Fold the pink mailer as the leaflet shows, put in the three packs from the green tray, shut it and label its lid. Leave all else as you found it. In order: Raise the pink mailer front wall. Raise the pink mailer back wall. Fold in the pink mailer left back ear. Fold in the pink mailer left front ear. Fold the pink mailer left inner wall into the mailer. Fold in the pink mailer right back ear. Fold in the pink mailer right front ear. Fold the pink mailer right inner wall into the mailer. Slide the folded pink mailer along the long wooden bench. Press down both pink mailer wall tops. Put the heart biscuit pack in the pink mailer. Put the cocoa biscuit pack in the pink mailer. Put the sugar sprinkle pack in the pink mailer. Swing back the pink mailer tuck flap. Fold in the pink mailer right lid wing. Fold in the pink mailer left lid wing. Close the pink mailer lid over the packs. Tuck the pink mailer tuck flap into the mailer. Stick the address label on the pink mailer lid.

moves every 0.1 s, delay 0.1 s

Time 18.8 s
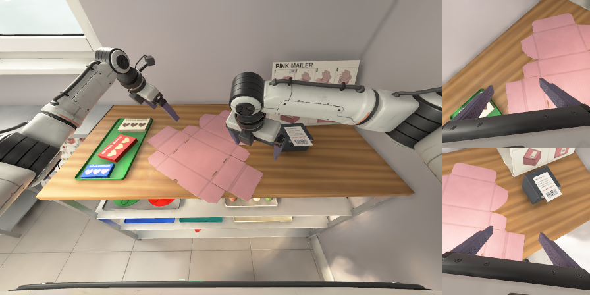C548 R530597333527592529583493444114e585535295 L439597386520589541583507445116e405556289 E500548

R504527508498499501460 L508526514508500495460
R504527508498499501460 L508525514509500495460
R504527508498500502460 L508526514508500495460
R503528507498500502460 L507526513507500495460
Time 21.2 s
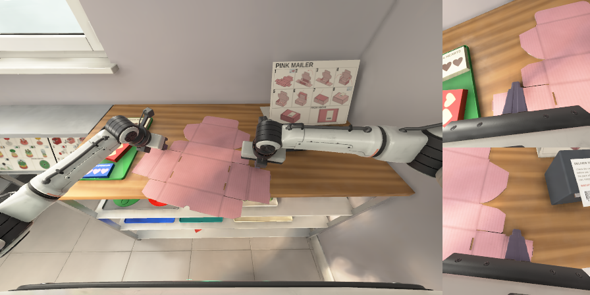C548 R537623334512593534598495480000e599546287 L435622356504586551598507480000e388577262 E500548

R509505495498492498500 L498505461494491501500
R508505494498491498500 L498505461493491501500
R508505494498491498500 L499505461493491501500
R507505495498493498500 L500505466494492501500
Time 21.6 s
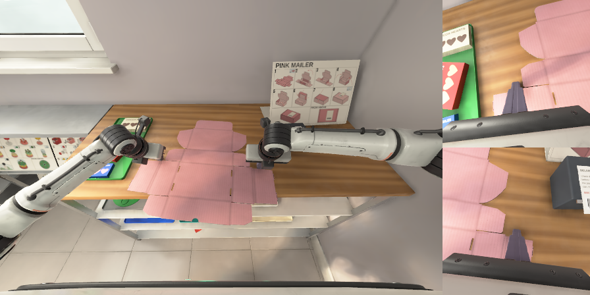C548 R539623333507593535600495494000e603545284 L435622340497588547600507493000e385578256 E500548

R505505495498494498500 L500505472494493500500
R505505495499496498500 L499505479495495500500
R504505495499498498500 L499505485496497501500
R504505496498499498500 L500505490496499501500
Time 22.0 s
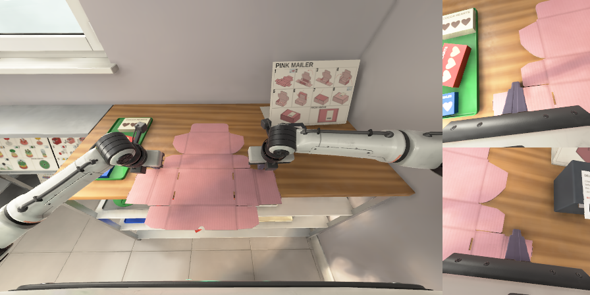C548 R539623333506593536600494500000e605545283 L434622333493590543600507501000e384579254 E500548

hold
hold
hold
R503486503497501499500 L501492500497500498500
R503469509496503500540 L501479504496501496540
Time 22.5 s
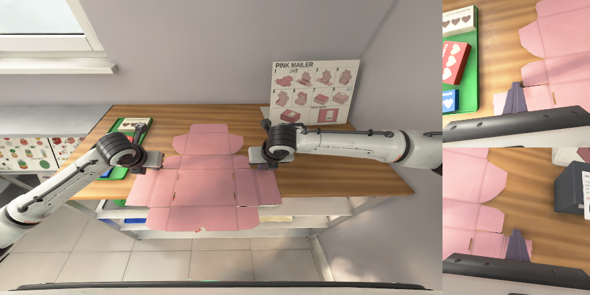C548 R539622332506594535600493500000e605544284 L434622332494591542600507501000e384578255 E500548

R500463511493507503540e497479505 L502473504495502490500
R498471505488511506540 L504479497491502484500
R497477502486513507540 L504483492490502480500
R498482499486514507540 L505485490490503479500
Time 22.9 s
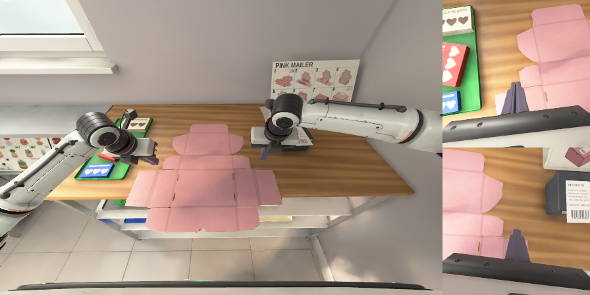C548 R539608336503598521599499488012e602538286 L436612332512594532599488499023e382574256 E500548

R497485498487514507532 L506487489490503478500
R498487498487514507500 L506488490490503478500
R498488498487514507500 L506488489489503478500
R498488498487512507500 L505488490490503480500
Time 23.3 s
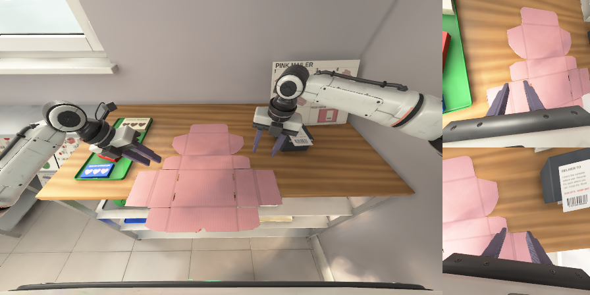C548 R538602335495600501594505467055e600537287 L438606327544588516590456499040e379574252 E500548

R499493499492507504500 L503493494494502488500
R500498499
hold
L500500500500500500500
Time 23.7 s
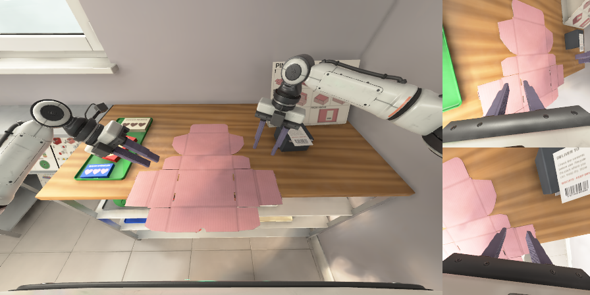C548 R538599334489599492590506458055e599537288 L439604325557582509582443501040e379574252 E500548

hold
L500501500 B499500500
B490500500
R500500500 B475500500
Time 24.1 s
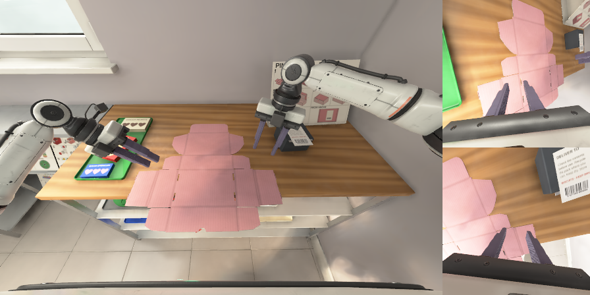C548 R538599334490599492590506458055e599537287 L439604325557582508582443501040e379574251 E500548

B461500500
B455500500
B457500500
B467500500
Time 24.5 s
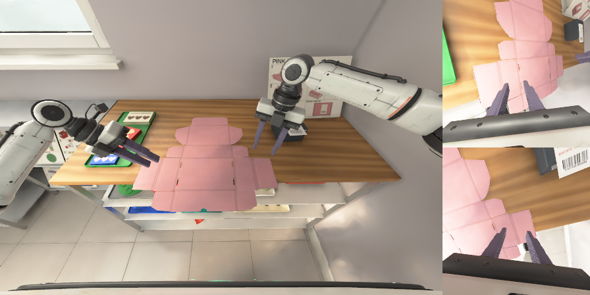C548 R538599334490599492591506458055e599537288 L439604325557582509582443500040e379575252 E500548

B483500500
hold
hold
hold
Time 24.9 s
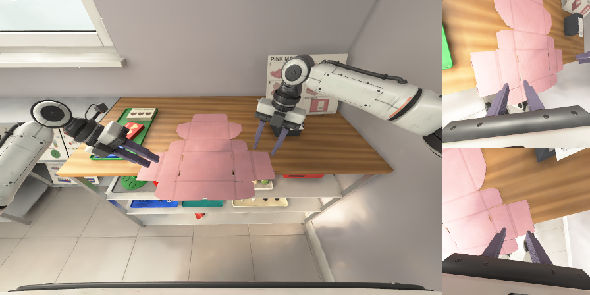C548 R538599334490599492590506458055e599537288 L439604325557582509582443501040e379574251 E500548

hold
hold
hold
R499493499493507504500 L505503485501498490500e490502473
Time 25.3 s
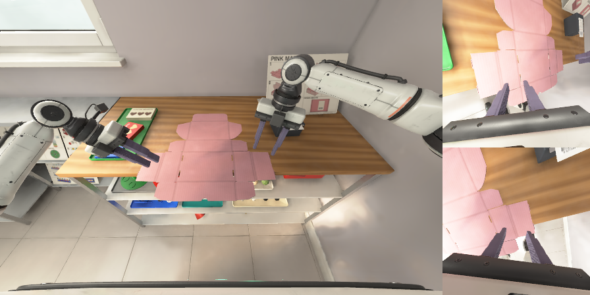C548 R538599334490599492590506458055e599537288 L439604325557582509582443501040e379574252 E500548

R498486497486514507500 L509504469502496481500e483504447
R497484496484516508500 L509504463503495478500
R497485497484516508500 L510503464503495478500e501516441
R498485497484517509500 L511504464502496478500e515525442
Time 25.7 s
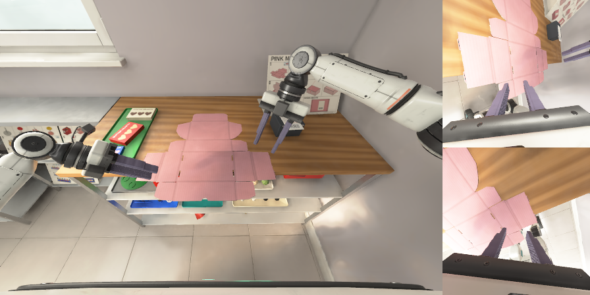C548 R537593333474593474578504437055e597537289 L443605311578560517561420503040e375578227 E500548

R497483497483518509500 L512505461502496476500
R497482497482518509500 L511506460502495476500
R497482496481519510500 L510507464502494477500
R498483496481519510500 L511509471502495480500
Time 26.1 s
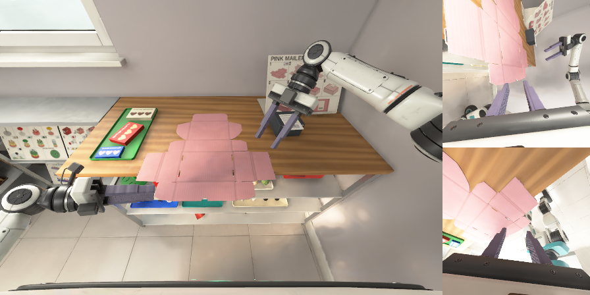C548 R535585332452579461557494418055e597539289 L448608294592528526529404503040e388589201 E500548

R498482497481519510500 L511513480502495484500
R497482497481519510500 L512521489502492487500
R497482496482519510500 L517535498503487487500
R497482496482519510500 L518538504503487488500
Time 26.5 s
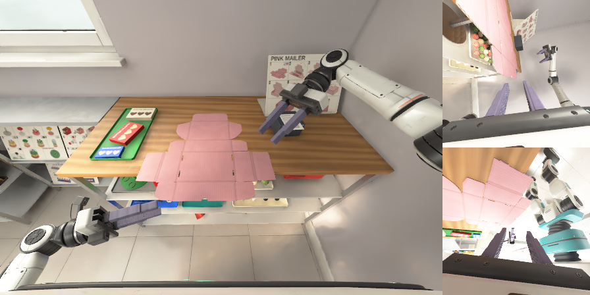C548 R534577330429558459533476409055e602544285 L453618289592506540506400501040e406596190 E500548

R497482497481519510500 L511522503501493494500
R497482497481519510500e523509480 L503506501
R497481496481519510500 L500501500
R497481496481519510500e524515472
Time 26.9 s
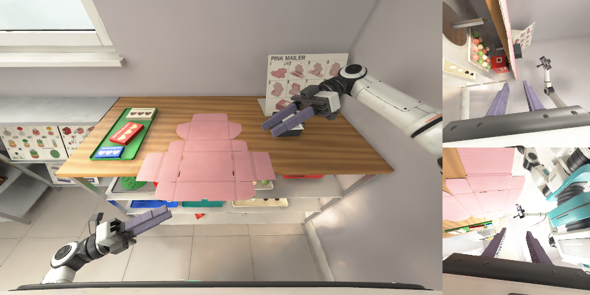C548 R533568328412535469512453413055e612548277 L456623290589500545500400500040e412599190 E500548

R497482497482519511500e521521471 L500500500500500500500
R498485498485516509500e517517474
R500492498492508505500
R500498499497502502500
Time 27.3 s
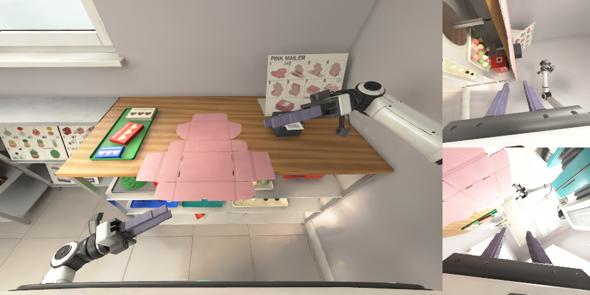C548 R532562327403519484500436423055e619554266 L456623290589500545500400500040e412599190 E500548

L500500500
hold
hold
L506500510
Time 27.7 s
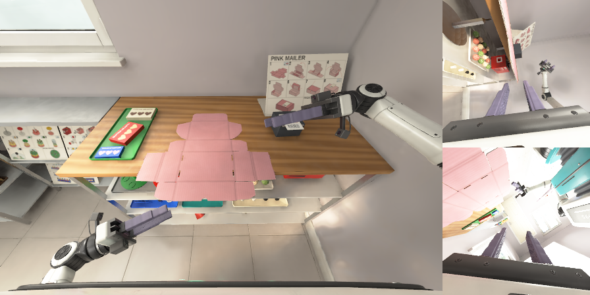C548 R532562327403518484500435424055e619555266 L456623289589500545500400500040e412599190 E500548

L512501520
L515501524
L515501524
R500499500 L515500523
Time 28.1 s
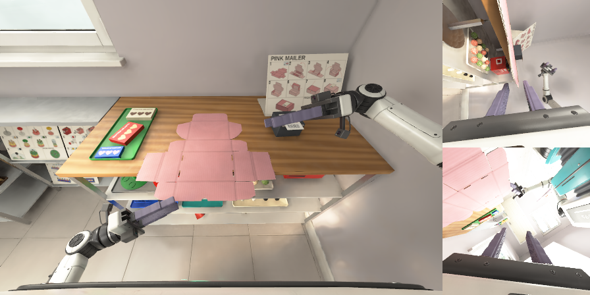C548 R532563327403518484500435424055e619555266 L462624299589500545500400500040e413603197 E500548

L513500522500500500460
L508500513
L503500504
hold
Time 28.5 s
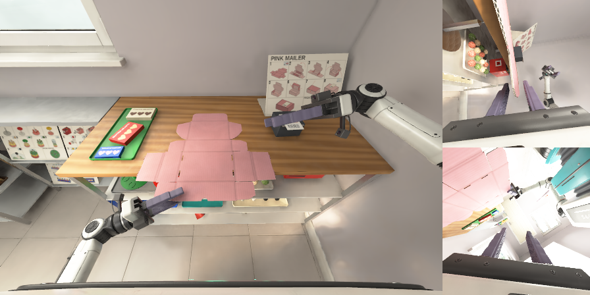C548 R532562327403518484500435424055e619554266 L466624305589500545500400500024e415605202 E500548

hold
hold
L500500499501500500500
R503500500 L503496493509499500500
